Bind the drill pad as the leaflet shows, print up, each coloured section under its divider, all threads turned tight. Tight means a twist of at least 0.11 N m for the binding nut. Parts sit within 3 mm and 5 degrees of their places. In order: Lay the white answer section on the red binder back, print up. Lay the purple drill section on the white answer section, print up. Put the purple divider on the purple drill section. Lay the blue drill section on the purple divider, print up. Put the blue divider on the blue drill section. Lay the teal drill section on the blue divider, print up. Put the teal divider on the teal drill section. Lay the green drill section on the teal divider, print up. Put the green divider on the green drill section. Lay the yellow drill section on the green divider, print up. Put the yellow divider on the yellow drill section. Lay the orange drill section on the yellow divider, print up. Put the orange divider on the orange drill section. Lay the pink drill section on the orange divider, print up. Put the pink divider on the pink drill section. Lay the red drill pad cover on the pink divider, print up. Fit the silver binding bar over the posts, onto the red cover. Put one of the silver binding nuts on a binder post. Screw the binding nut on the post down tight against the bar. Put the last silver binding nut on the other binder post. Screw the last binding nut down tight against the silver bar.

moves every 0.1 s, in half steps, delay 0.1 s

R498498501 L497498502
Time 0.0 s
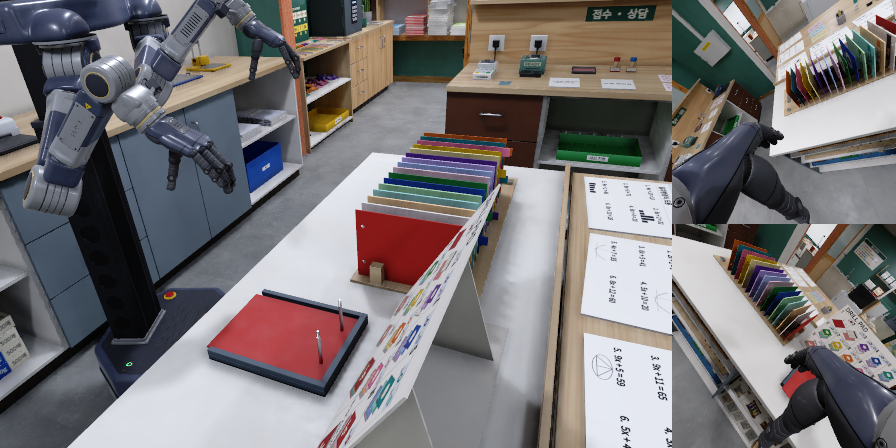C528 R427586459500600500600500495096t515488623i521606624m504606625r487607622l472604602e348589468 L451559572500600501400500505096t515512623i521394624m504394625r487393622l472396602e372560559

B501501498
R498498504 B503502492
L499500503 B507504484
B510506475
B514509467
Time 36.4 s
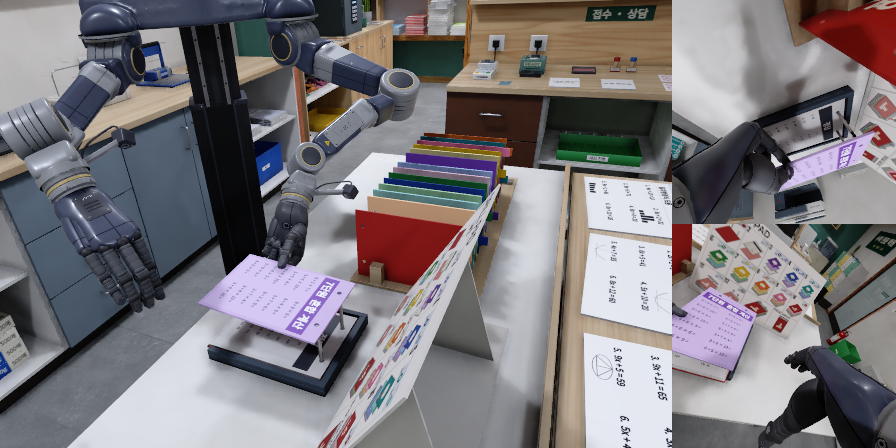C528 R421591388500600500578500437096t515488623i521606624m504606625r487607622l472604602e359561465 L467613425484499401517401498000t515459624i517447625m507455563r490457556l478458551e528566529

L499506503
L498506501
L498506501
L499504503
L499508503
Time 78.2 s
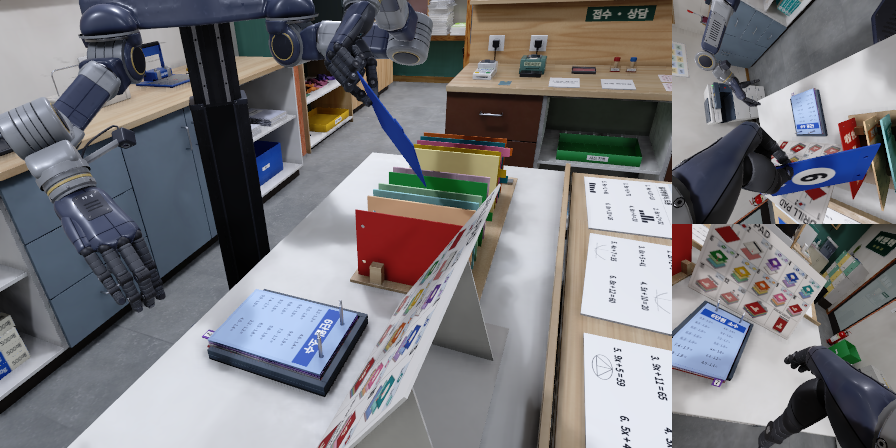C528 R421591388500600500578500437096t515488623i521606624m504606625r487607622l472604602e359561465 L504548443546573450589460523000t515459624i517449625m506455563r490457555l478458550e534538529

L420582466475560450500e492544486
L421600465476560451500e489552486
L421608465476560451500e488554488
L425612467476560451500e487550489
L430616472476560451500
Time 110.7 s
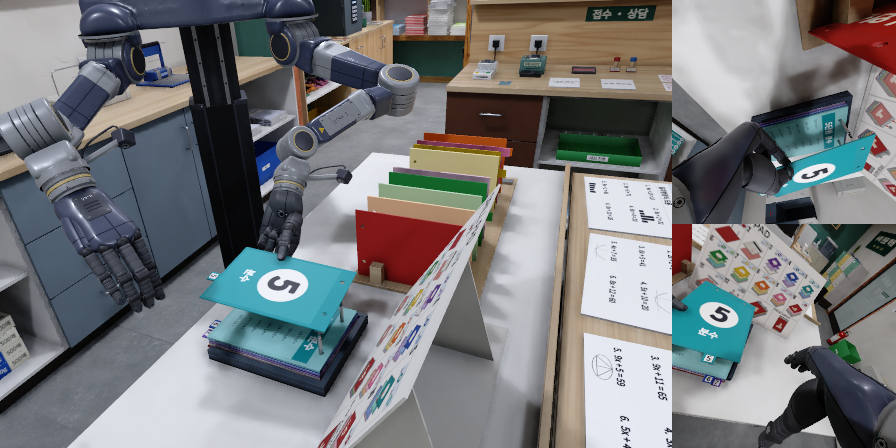C528 R421591388500600500578500437096t515488623i521606624m504606625r487607622l472604602e359561465 L468609425491510401519402489000t515460623i517449625m507455563r490457556l478458551e528562525

hold
hold
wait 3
Lt505480491
hold
L499502503499502498500
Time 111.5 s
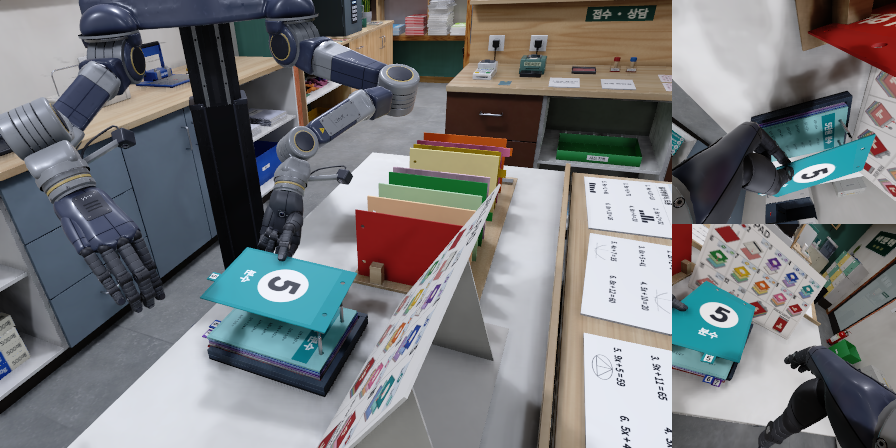C528 R421591388500600500578500437096t515488623i521606624m504606625r487607622l472604602e359561465 L468609425491510401519402489000t516460623i517449625m507455563r490457556l478458551e528562525

L501508502499504498500
L500516500498508497500
L501522502499510494500
L499522503
L501518502499504498500
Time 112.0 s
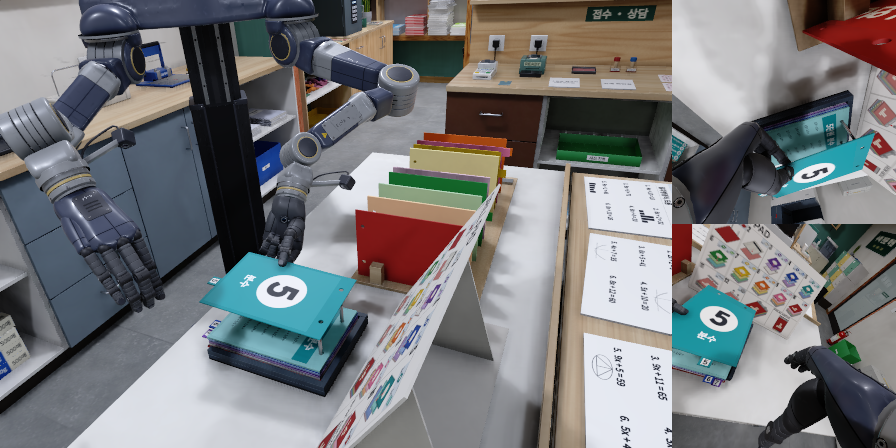C528 R421591388500600500578500437096t515488623i521606624m504606625r487607622l472604602e359561465 L468613425486509401515402489000t516460623i517449625m507455563r490457556l478458551e528563526

L498512501
L499506503
L499506503
L499510503
L498516501503500501500
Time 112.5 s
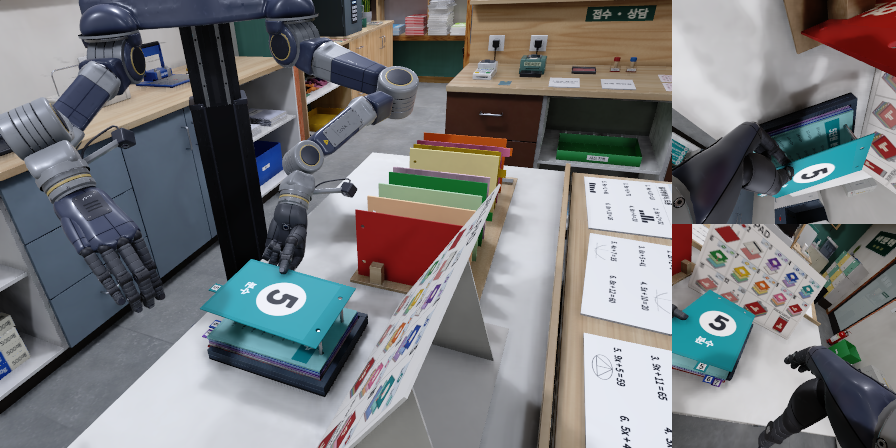C528 R421591388500600500578500437096t515488623i521606624m504606625r487607622l472604602e359561465 L468616425485509402514402489000t516460623i517449625m507455563r490457556l478458551e527565526

L498518501
L501518502504500500500
L499518503506500499500
L498516501504500500500
L498514501505500501500
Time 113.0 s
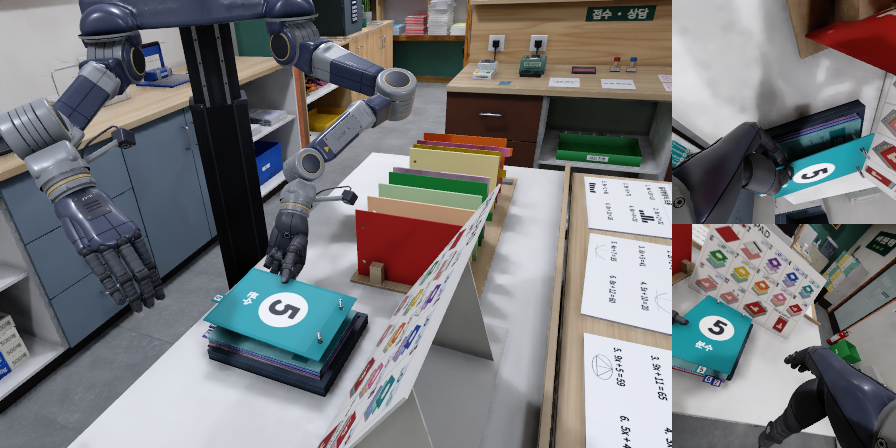C528 R421591388500600500578500437096t515488623i521606624m504606625r487607622l472604602e359561465 L468621425485513402514402485000t516460623i517449625m507455563r490457556l478458551e526565524

L501510502
L501504502502500499500
hold
hold
hold
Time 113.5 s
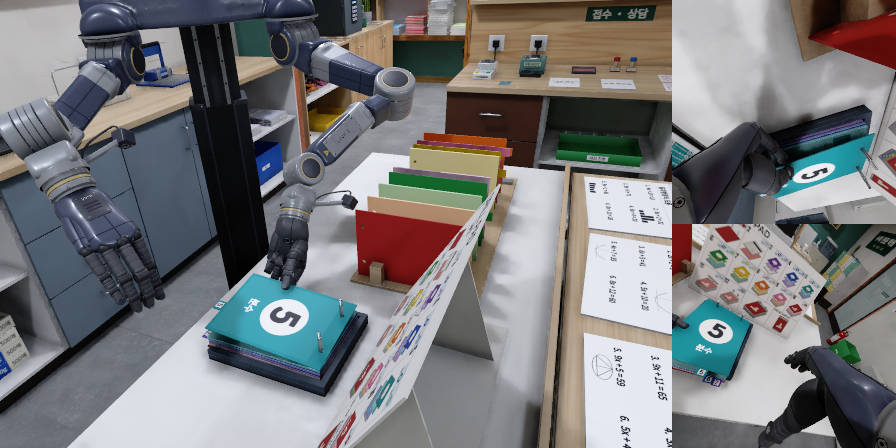C528 R421591388500600500578500437096t515488623i521606624m504606625r487607622l472604602e359561465 L468624425485516402514403482000t516460623i517449625m507455563r490457556l478458551e525564523

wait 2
L498498501502500499500t502489496i502512495
L498498501503502498500t500499500i500501500
L500498500513506490500t500501500i500499500
L500498500524512481500t501502500i500498500
L501494497531516475500t501503499i500497499e470426441
L501492497535516473500t500505500i499493500m500500502r500501502l500501501
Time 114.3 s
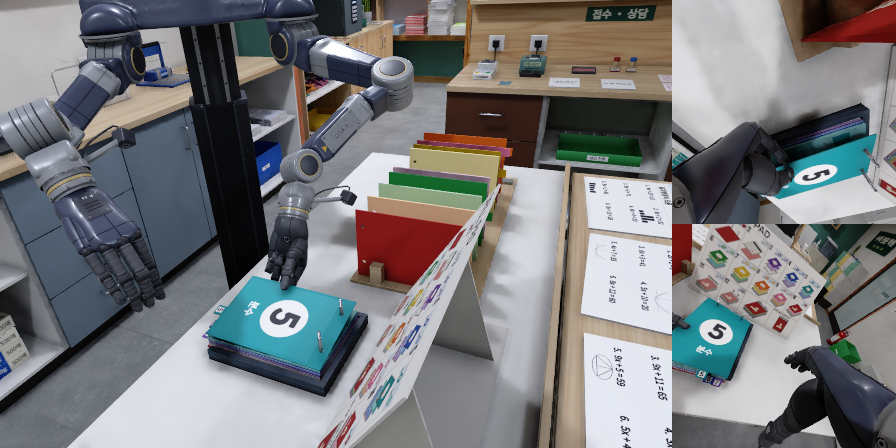C528 R421591388500600500578500437096t515488623i521606624m504606625r487607622l472604602e359561465 L468624425481529406503405469000t515462624i517446626m507455563r490457556l478458551e522551514

L499494503531514477500i499492500m500502504r500502504l500502504
L501496509525512483500t499502501m500503506r500501503l501503504
L507496519513506490500i500499500m500500505r500501506l501501505
L512496528m500500504
L513492530501496502500r500500504l500500503
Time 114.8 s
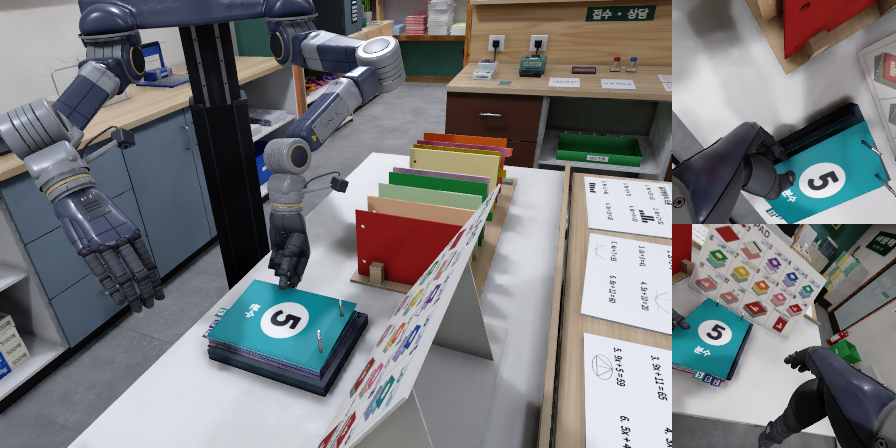C528 R420591388500600500578500437096t515488623i521606624m504606625r487607622l472604602e359561465 L469624427479551417484414451004t515466624i516439625m507457569r490459562l479461556e519544510

L509482527499492505500m500500502r500500502
L503462517496482509500m500500502r500500502l500500502e515482514
L498444508495470515500m499500502e510474508
L495430503493454523500m499500502r500501501e507474508
L492424502489440529500m500500502
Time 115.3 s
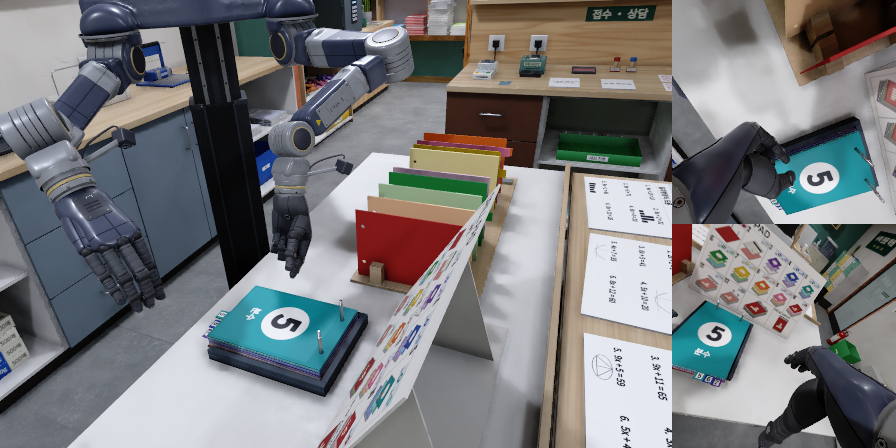C528 R421591388500600500578500437096t515488623i521606624m504606625r487607622l472604602e359561465 L470614431490548413501412452003t515466624i516440625m506457573r490459565l478461559e523539514

L492420502490430534500
L492422502492426537500
L493428500494424541500e494488494
L492436498495424542500e488490488
L498450501499424542500e488496488
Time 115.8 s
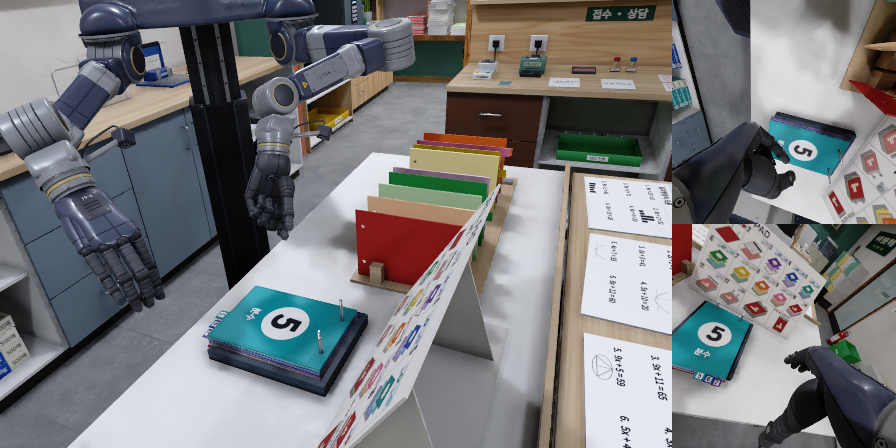C528 R421591388500600500578500437096t515488623i521606624m504606625r487607622l472604602e359561465 L470594431533546417555420478003t515466624i516440625m507457574r490460566l478461559e523535514

L506464506504426542500e494500494
L524476516506430545500
L542486528510432548500
L561492541513436550500
L574494547516438551500e545526561
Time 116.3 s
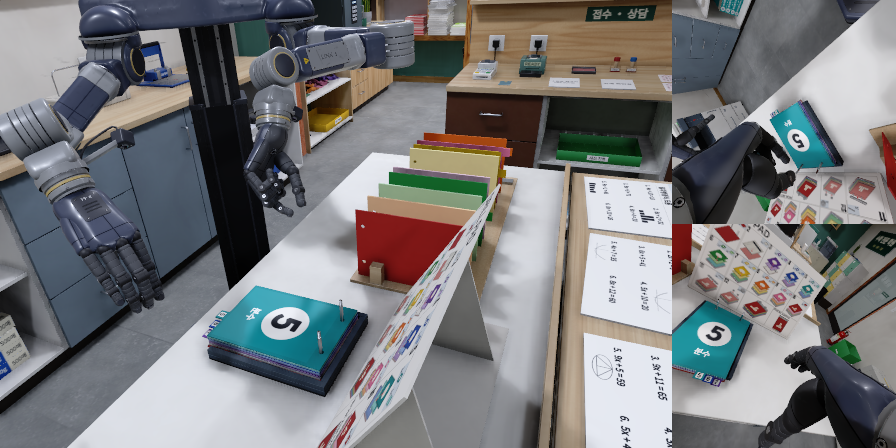C528 R420591388500600500578500437096t515488623i521606624m504606625r487607622l472604602e359561465 L477587436554570453584450522003t515466624i516440625m507457574r490460566l478461559e528538519

L582494549519440552500e546524570
Re504498500 L587494549520442553500e542534575
L591496544521444555500e533544576
L593496540520444558500e523538567
L595500539522446557500e517536560
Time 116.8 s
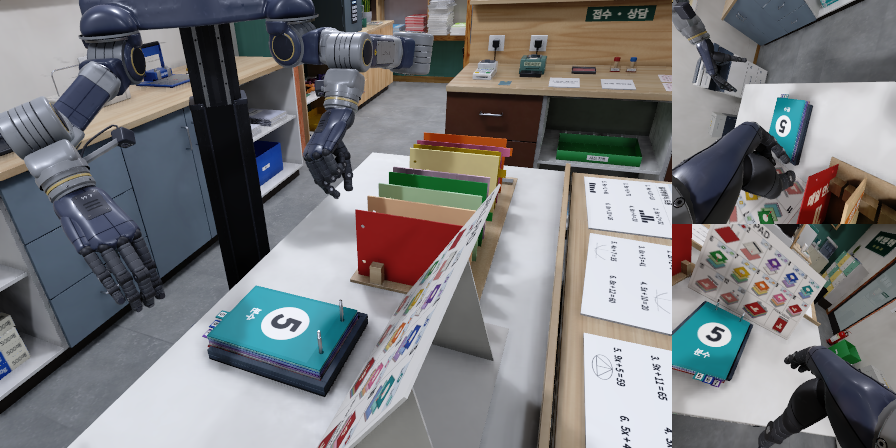C528 R421590388500600500578500437096t515488623i521606624m504606625r487607622l472604602e359561465 L500587450525596492576485563003t515466624i516440625m507457574r490460566l478461559e538547540

L596498536520448553500e511532549
L596498534517454545500e505528541
L597502531515464538500e503518528
L595506528511474526500
L593510524506482515500
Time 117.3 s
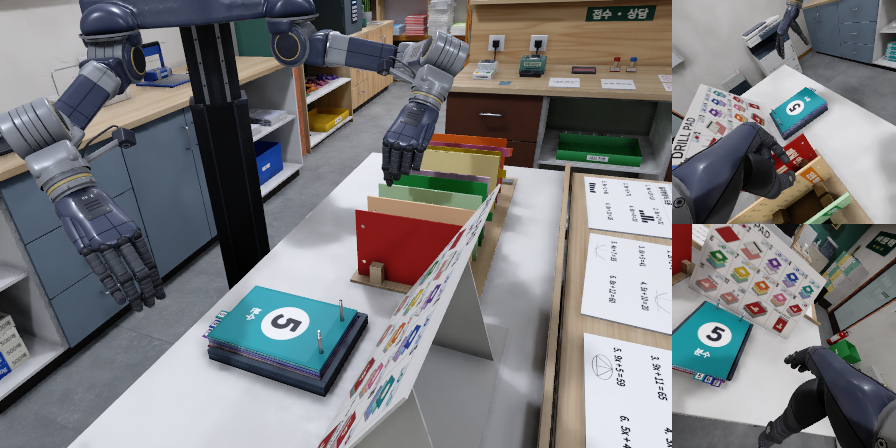C528 R421591388500600500578500437096t515488623i521606624m504606625r487607622l472604602e359561465 L525588459480598510547500588003t515466624i516440625m507457574r490460566l478461559e540554551

L584516520504490507500
L571518518
L549518513e498494489
L530516508
L514510504
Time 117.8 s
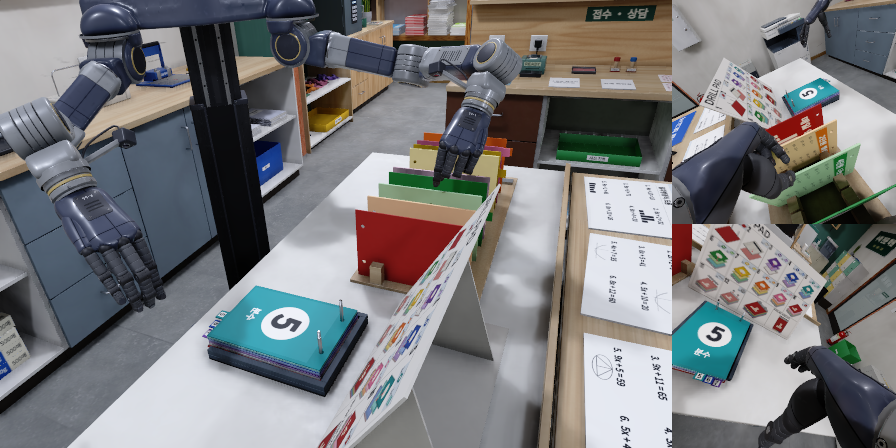C528 R421591388500600500578500437096t515488623i521606624m504606625r487607622l472604602e359561465 L544592464474596511541500591003t515466624i516440625m507457574r490460566l478461559e540554550

L501506502
L498500501
hold
hold
hold
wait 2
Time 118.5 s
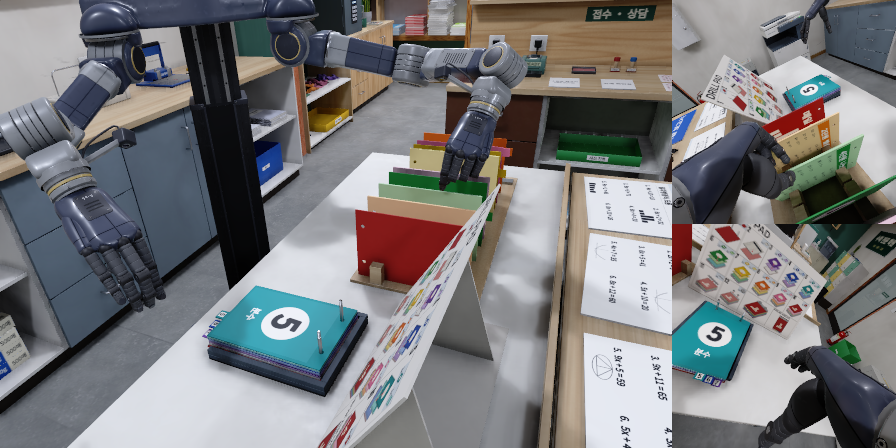C528 R421591388500600500578500437096t515488623i521606624m504606625r487607622l472604602e359561465 L545593464475596512541500591003t515466624i516440625m507457574r490460566l478461559e540554550

L497498502
L494498501
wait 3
L497504502
L497512502498500501500
L498522504
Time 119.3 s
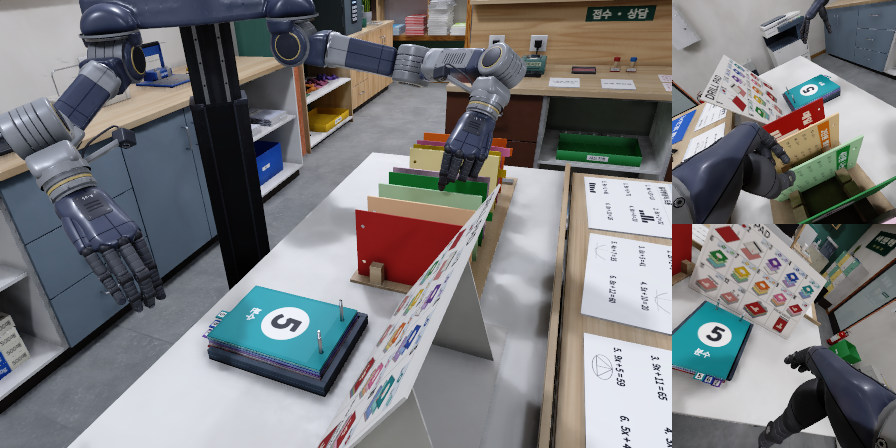C528 R421591388500600500578500437096t515488623i521606624m504606625r487607622l472604602e359561465 L545594464475596511541500591003t515466624i516440625m507457574r490460566l478461559e540556550

L499526503
L498524501
L497516502
L497508502
hold
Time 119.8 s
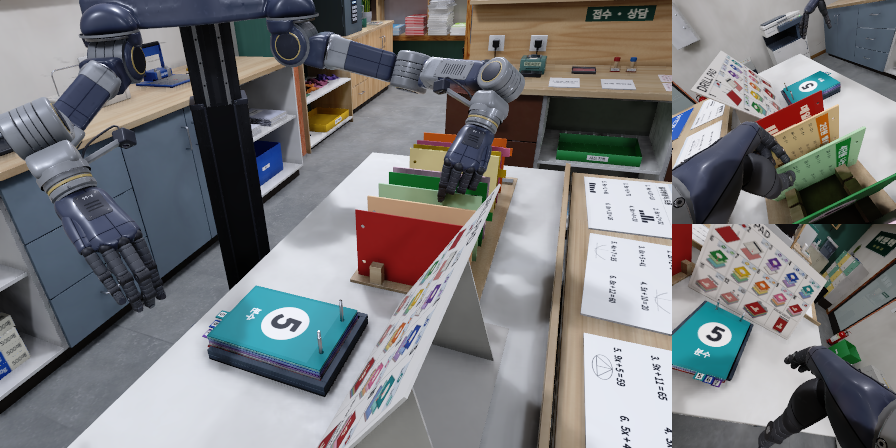C528 R421591388500600500578500437096t515488623i521606624m504606625r487607622l472604602e359561465 L545600464474596511541501591003t515466624i516440625m507457574r490460566l478461559e539559551

hold
hold
Lt500495500i500504500
hold
Lt500495500i500505500
Lt500495500i500505500
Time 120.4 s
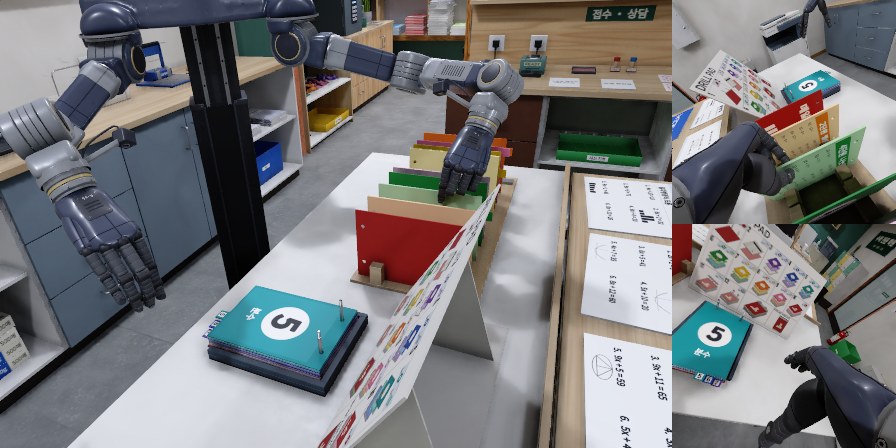C528 R421591388500600500578500437096t515488623i521606624m504606625r487607622l472604602e359561465 L545601464475596511541501591000t515462624i516444626m507457574r490460566l478461559e539559551

Lt500495500i500505500
Lt501495498i501506498
Lt502484493i503517492m500500498r500499498l501500498
Lt504473486i506527485m500500497r500500497
L498492501t504470485i506528484m500500497r500500497l501500497
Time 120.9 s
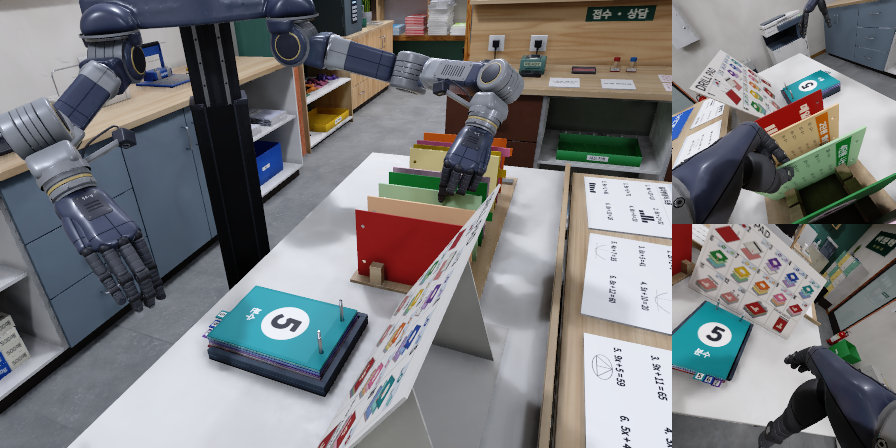C528 R421591388500600500578500437096t515488623i521606624m504606625r487607622l472604602e359561465 L545601464475596511541501591000t515459624i516447625m507457572r490460564l479460558e539559551

L498482501m500500497r500500497
L497454502499502498500i506528485m500500497r500500497l500500498e507472496
L497416502498504497500m500500497r500500497l500500498e510452494
L495382503497510490500m500500497r500500497l500499498e509440488
L492360502493518483500e506424487
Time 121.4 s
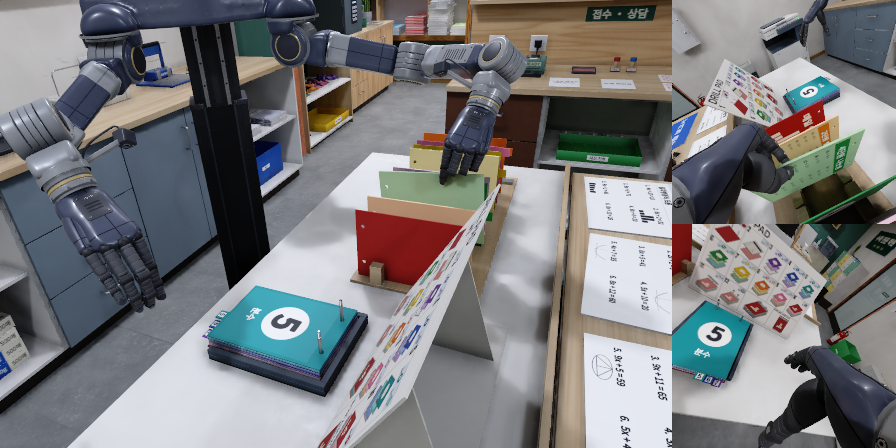C528 R421591388500600500578500437096t515488623i521606624m504606625r487607622l472604602e359561465 L545584464479597510544500590000t515459624i516447625m507457568r490460560l479460554e541550550

L485356502488528472500m500500497r500499498l500499498e504416486
L477360497482538462500e498416485
L464378491480546454500m500500497r500499498l500499498
L451404487476552447500
L435436480475556445500
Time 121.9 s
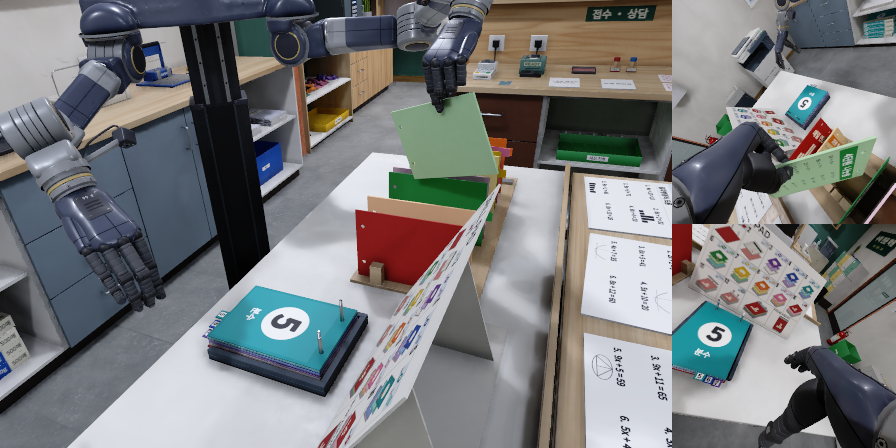C528 R421591388500600500578500437096t515488623i521606624m504606625r487607622l472604602e359561465 L539550461517598493573492568000t514459624i516446625m507457564r490459557l478459552e541530548

L425466475475556445500m500499499r499499499e495500480
L420488471473556446500
L419500469473556446500
L417512470473556446500
L417526470473556446500e498514489
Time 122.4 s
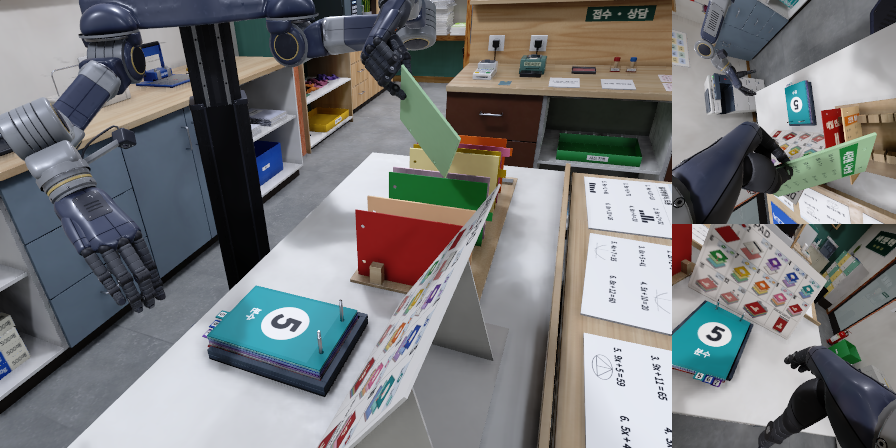C528 R421591388500600500578500437096t515488623i521606624m504606625r487607622l472604602e359561465 L520546451549573452587461529000t514459624i516446625m507456563r490458556l478458551e540532544

L422546469474556448500
L424568470474556448500
L425588467475556450500
Re504500500 L425604467475556450500e496558489
L427616466473558451500e491560489
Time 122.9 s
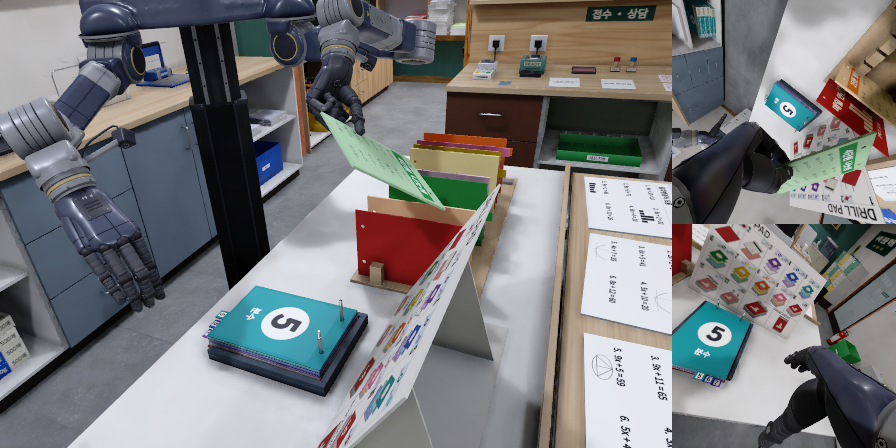C528 R421591388500600500578500437096t515488623i521606624m504606625r487607622l472604602e359561465 L499565440539533414566425501000t514459624i516447625m507456563r490458556l478458551e539543542

L427620466473558451500e490562487
L428620468476554451500e482566478
L430620467479548457500e476566470
L431612466481540465500
L438602469487530473500
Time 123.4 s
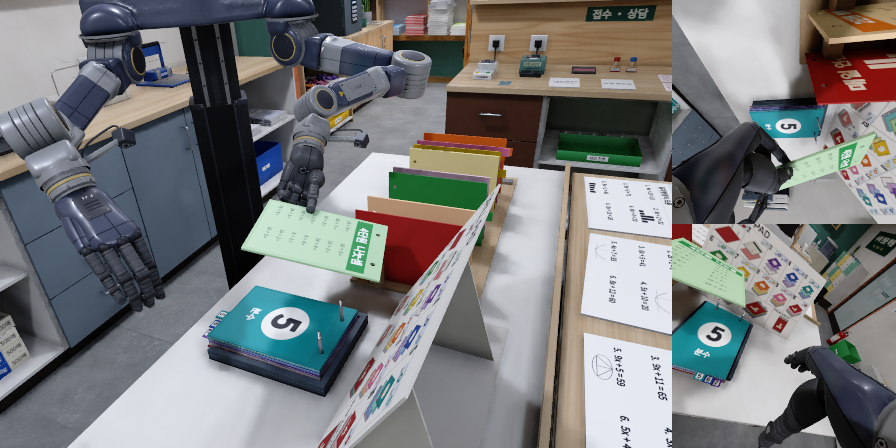C528 R421591388500600500578500437096t515488623i521606624m504606625r487607622l472604602e359561465 L477596430501503400529404497000t514459624i516447625m507456563r490458556l478458551e534560535

L450582474492520482500
L464560482497510490500t506472486m500499500r500499500
L480540489498502497500
L490522494499500498500
hold
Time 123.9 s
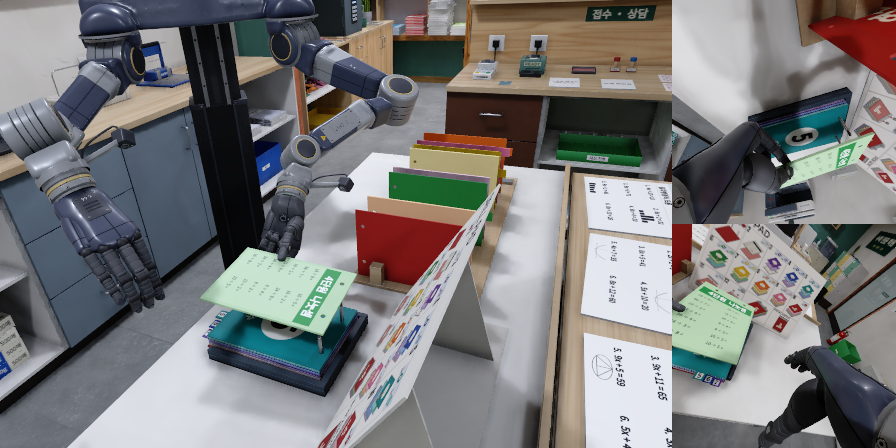C528 R421591388500600500578500437096t515488623i521606624m504606625r487607622l472604602e359561465 L467610425491499400520402499000t515459624i516447625m507455563r490457556l478458551e527570530

hold
hold
hold
hold
L503500501
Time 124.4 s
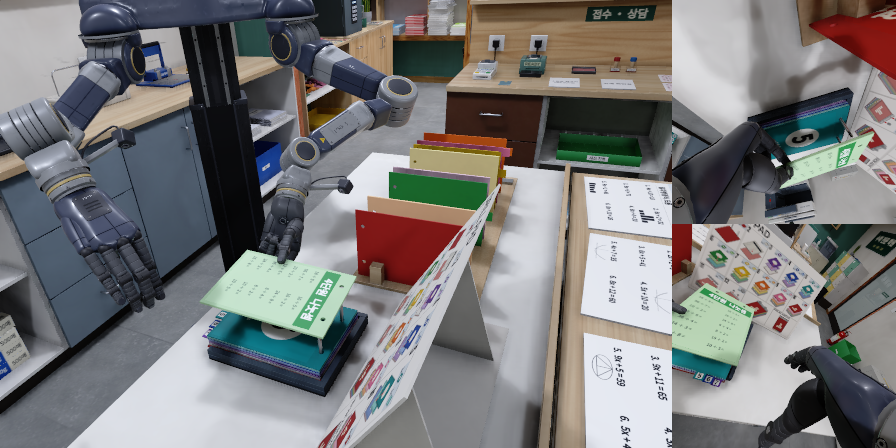C528 R421591388500600500578500437096t515488623i521606624m504606625r487607622l472604602e359561465 L467610425491499400520402499000t515459624i516447625m507455563r490457556l478458551e527570530

hold
hold
hold
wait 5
L501502502497502499500
L501506502497504499500
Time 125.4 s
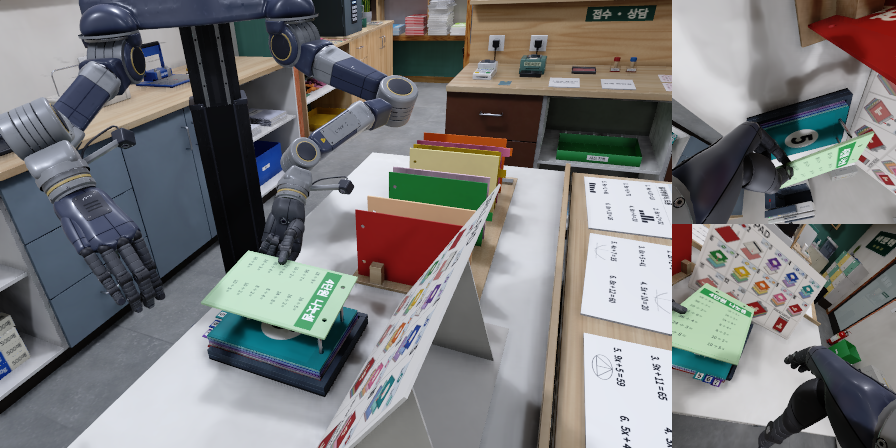C528 R421591388500600500578500437096t515488623i521606624m504606625r487607622l472604602e359561465 L468611425491499400520402499000t515459624i516447625m507455563r490457556l478458551e527570530

L501510502498508497500
L501512502496510498500
L501512502496506498500
L499510503
L499504503
